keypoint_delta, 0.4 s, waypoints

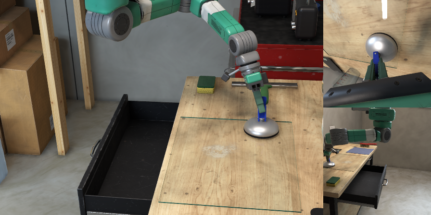R 297 843 1554, 25 88 -40, 6 40 92, 8. Base. Camera 1820, -2 47 88, 100 4 0

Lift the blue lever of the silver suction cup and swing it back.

R501502505497483466499511519 B500500500
